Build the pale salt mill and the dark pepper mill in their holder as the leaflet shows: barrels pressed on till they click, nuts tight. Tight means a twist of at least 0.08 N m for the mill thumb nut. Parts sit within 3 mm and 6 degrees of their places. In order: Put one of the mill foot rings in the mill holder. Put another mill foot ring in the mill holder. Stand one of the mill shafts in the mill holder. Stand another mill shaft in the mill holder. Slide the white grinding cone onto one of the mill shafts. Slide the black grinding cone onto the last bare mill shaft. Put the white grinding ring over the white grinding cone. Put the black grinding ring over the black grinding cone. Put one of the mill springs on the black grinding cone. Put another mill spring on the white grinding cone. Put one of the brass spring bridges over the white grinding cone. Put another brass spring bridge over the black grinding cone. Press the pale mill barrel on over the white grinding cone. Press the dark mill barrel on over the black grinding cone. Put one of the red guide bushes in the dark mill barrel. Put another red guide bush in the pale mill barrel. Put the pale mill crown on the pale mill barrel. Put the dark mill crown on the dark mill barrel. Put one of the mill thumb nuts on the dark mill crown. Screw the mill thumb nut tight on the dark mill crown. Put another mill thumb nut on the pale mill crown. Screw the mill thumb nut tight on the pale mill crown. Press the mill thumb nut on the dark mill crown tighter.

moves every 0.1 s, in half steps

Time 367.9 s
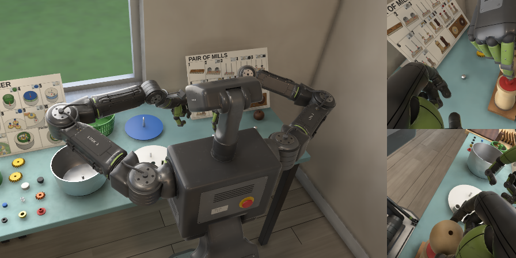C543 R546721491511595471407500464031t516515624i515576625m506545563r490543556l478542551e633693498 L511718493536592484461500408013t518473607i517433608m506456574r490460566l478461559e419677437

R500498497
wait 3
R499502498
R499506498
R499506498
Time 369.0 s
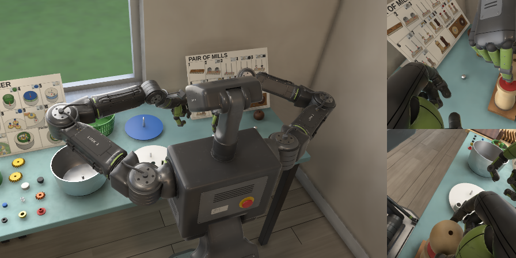C543 R546724491511595471407500464031t516515624i515576625m506545563r490543556l478542551e634694498 L511718493536592484461500408013t518473607i517433608m506456574r490460566l478461559e419677437

R500510497
R500510497
R500508497
R499508498
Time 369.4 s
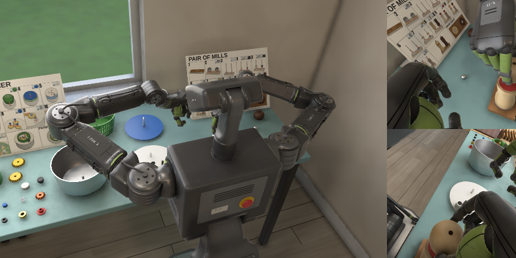C543 R546727491511595471407500464031t516515624i515576625m506545563r490543556l478542551e634695498 L511718493536592484461500408013t518473607i517433608m506456574r490460566l478461559e419677437

R499508498t500518497
R499504498
hold
hold
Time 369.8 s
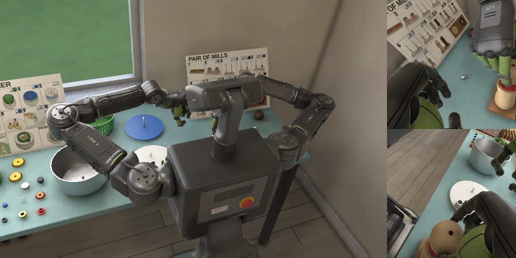C543 R546728491511595471407500464031t515515624i515576625m506545563r490543556l478542551e634695498 L511718493536592484461500408013t518473607i517433608m506456574r490460566l478461559e419677437

R500510497
R499520496
R501526494
R500526497
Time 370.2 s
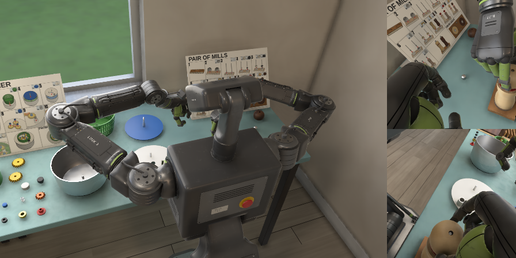C543 R546733491511595471407500464031t515515624i515576625m506545563r490543556l478542551e634697497 L511718493536592484461500408013t518473607i517433608m506456574r490460566l478461559e419677437

R500518497
R499508498t501514499i502486498
Rt500505500i500495500
Rt500499500i500501500
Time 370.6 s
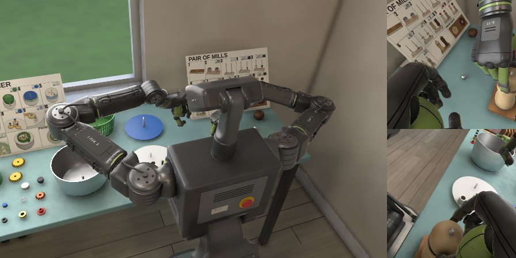C543 R546735491511595471407500464032t514514625i515577626m506545563r490543556l478542551e634698497 L511718493536592484461500408013t518473607i517433608m506456574r490460566l478461559e419677437

R500498497t500497500i500503500
Rt500495500i500505500
Rt500493500i500508500m500499505r500498504l501498503
Rt500496500i500506500m500499506l500499503
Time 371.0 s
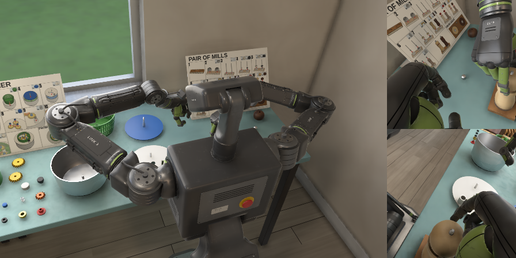C543 R546735491511595471407500464041t514508625i514584626m506544565r490542557l478541552e635698497 L511718493536592484461500408013t518473607i517433608m506456574r490460566l478461559e419677437

Rt500499500m500500507r500498507l500499504
Rt501501500m500500506r500500504l500499502
Ri500499500m500500505r500500503l501498504
Rr500500502
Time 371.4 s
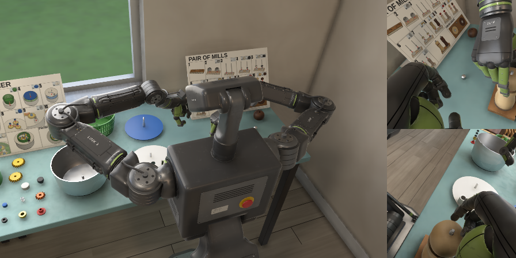C543 R546735491511595471407500464041t515508625i515585626m506544573r490541563l479539556e635698497 L511718493536592484461500408013t518473607i517433608m506456574r490460566l478461559e419677437

Rm500500502r500500502l501499503
Rr500500502
Rr500500502l500500502
R497492497
R499484498r500499501
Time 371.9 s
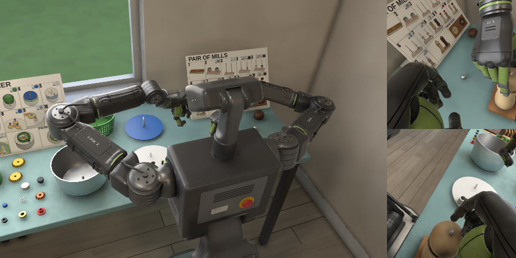C543 R546734491511595471407500464041t515508625i515585626m506544574r490541566l479539560e634698497 L511718493536592484461500408013t518473607i517433608m506456574r490460566l478461559e419677437

R498474501
R496468508e491486508
R492470525e483484514
R487478544t500497500i501504500
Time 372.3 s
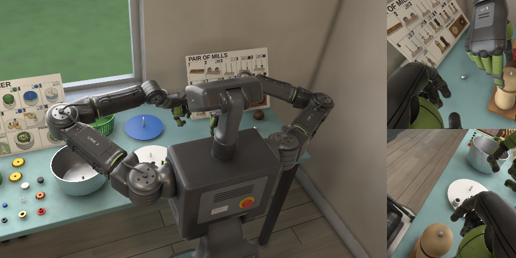C543 R545728495511595471407500464041t515508625i515585626m506544574r490540566l479539560e633695499 L511718493536592484461500408013t518473607i517433608m506456574r490460566l478461559e419677437

R479492569
R472502589i500503500
R471514601
R472518608502504499500e437502533
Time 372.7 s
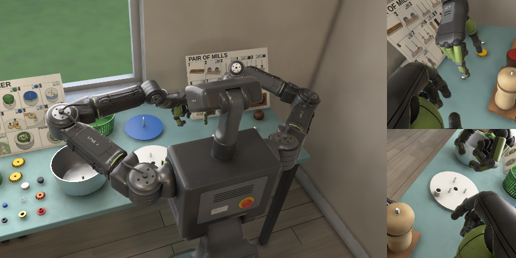C543 R539730515510595470407499464045t515506625i515588626m506544574r490540566l479539560e622696505 L511718493536592484461500408013t518473607i517433608m506456574r490460566l478461559e419677437

R479520607502512499500e439502529
R489518604502518499500e451504519
R513522595503528500500e479502509
R537524584503538500500
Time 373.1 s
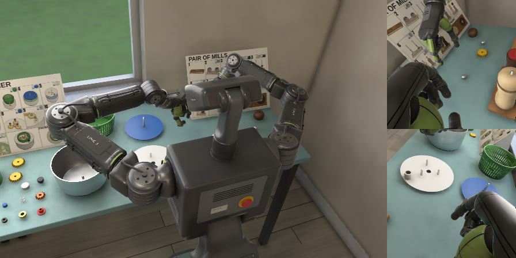C543 R538735537506595469402500481045t515506625i515588626m506544574r490540566l479539560e612697509 L511718493536592484461500408013t518473607i517433608m506456574r490460566l478461559e419677437

R568524571502544499500
R587522560503544500500
R601524552501546502500
R605526547500546500500e560500467
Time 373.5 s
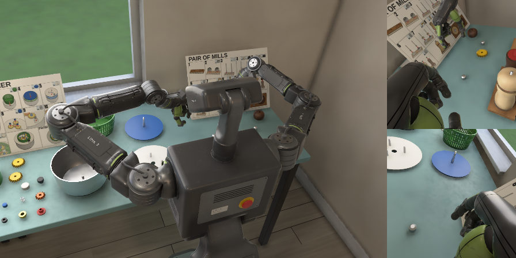C543 R557740551495595469401499515045t515506625i515588626m506544574r490540566l479539560e624699504 L512718493536592485461500408013t518473607i517433608m506456574r490460566l478461559e419677437

R603524545502546499500
R605524544502546499500
R606524543502546499500
R605524544502546499500
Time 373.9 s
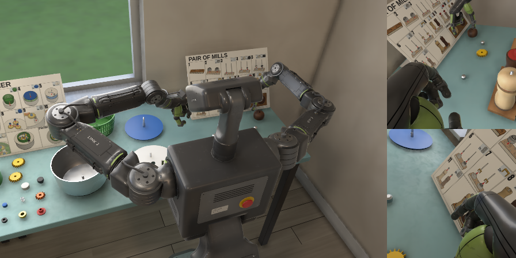C543 R580746562485595473412500548045t515506625i515588626m506544574r490540566l479539560e635699497 L512718493536592484461500408013t518473607i517433608m506456574r490460566l478461559e419677437

R602524543500544500500
R597524540500542500500
R580522533502534499500
R560518523502526499500e506498495
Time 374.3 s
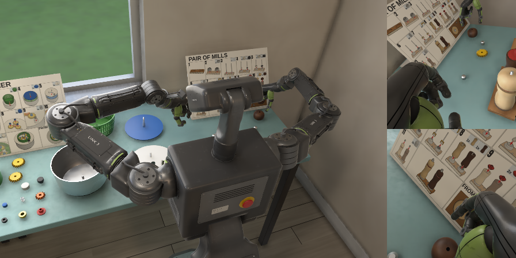C543 R599752571477595478429500571045t515506625i515588626m506544574r490540566l479539560e639701493 L512718493536592484461500408013t518473607i517433608m506456574r490460566l478461559e419677437

R537514514502518499500
R519508508502510499500
R508506501
hold
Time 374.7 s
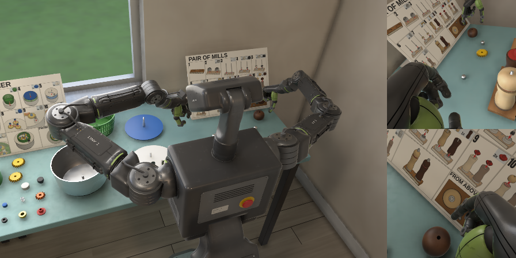C543 R603754573476595480434500575045t515506625i515588626m506544574r490540566l479539560e640701492 L511718493536592484461500408013t518473607i517433608m506456574r490460566l478461559e419677437

hold
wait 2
R497496497
R497494497
hold
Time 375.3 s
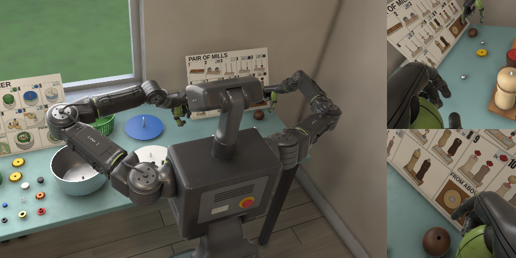C543 R603754573476595480434500575045t515506625i515588626m506544574r490540566l479539560e640701492 L512718493536592484461500408013t518473607i517433608m506456574r490460566l478461559e419677437

hold
hold
R492508496
R485520497
R483530498
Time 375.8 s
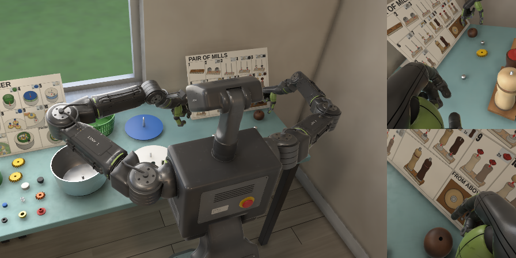C543 R601756573476595480434500575045t515506625i515588626m506544574r490540566l479539560e640702492 L512718493536592484461500408013t518473607i517433608m506456574r490460566l478461559e419677437

R487536497
R492538496
R497534497t500503500i500497500
R499522498t500504500l500500499
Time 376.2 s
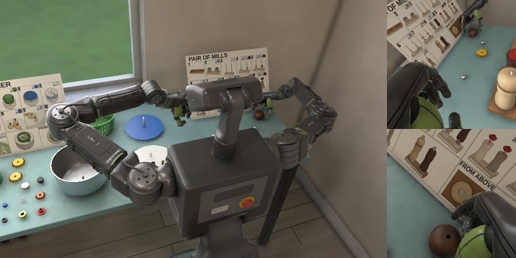C543 R600765573476595480434500575045t515506625i515588626m506544574r490540566l479539560e638705493 L512718493536592484461500408013t518473607i517433608m506456574r490460566l478461559e419677437

R497514497t500502500l500501500
Rt500505500i501495500l500500499
Rt500499500i500501500l501500500
Rt500506500i500494500m500500499r500500499
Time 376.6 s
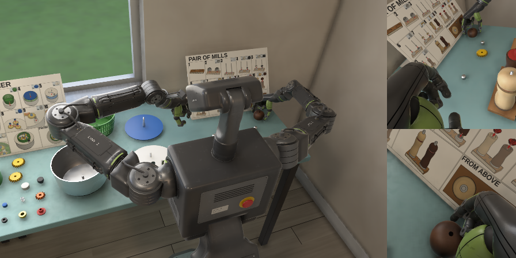C543 R600767573476595480434500575038t515510625i515583626m506544574r490540566l479539559e637706493 L512718493536592484461500408013t518473607i517433608m506456574r490460566l478461559e419677437

Rt500503500m500500501r499500500
Ri500496500
Rt500503500i500495500m500500501r500500501
Rt500503500i500495500
Rt500504500i500495500
Rm500500499r500500499
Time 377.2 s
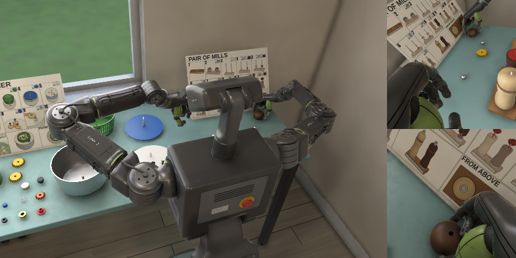C543 R600767573476595480434500575032t515513625i515577626m506544575r490540566l479539559e638706493 L512718493536592484461500408013t518473607i517433608m506456574r490460566l478461559e419677437

Rt500511498i501489498m500500497r500500497l500501498
Rt501518497i502483496l500500497
Rm500500497r500500497
Rt501519497i502482496m500500497r500500497l501500498
Ri502482497m500500497r500500497l501501498
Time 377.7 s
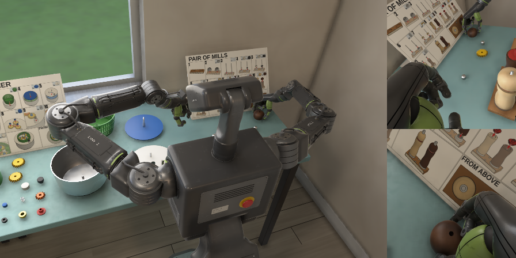C543 R600767573476595480434500575031t515514624i515576625m506544571r490540563l479539556e638706493 L512718493536592484461500408013t518473607i517433608m506456574r490460566l478461559e419677437

Rm500500497r500500497l501501498
hold
R499494498m500500497r500500497l500500498
R499488496
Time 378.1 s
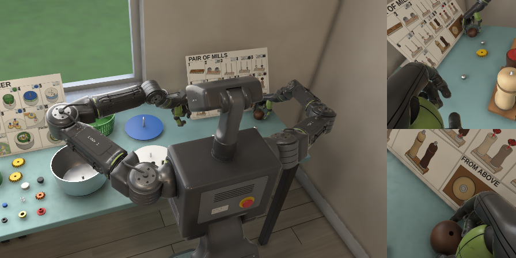C543 R600767573476595480434500575031t515515624i515576625m506544567r490540559l479540554e638706493 L512718493536592484461500408013t518473607i517433608m506456574r490460566l478461559e419677437

R494476487500496500500
R490460475500492500500t502519497m500500497r500501498l500501498
R480444457500484500500
R471432439500476500500
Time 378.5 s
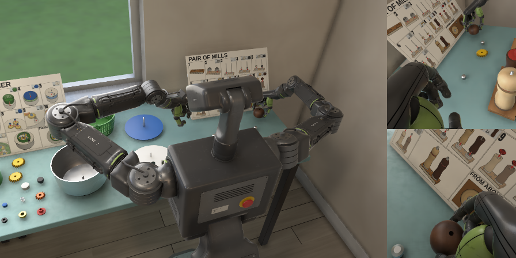C543 R597757566478595478428500569031t515515624i515576625m506544564r491541557l479541551e642703490 L512718493536592484461500408013t518473607i517433608m506456574r490460566l478461559e419677437

R465424425500472500500m500501498r499501499l500501499
R461420416498470501500
R460420412498468501500
R458420410498466501500r500502500
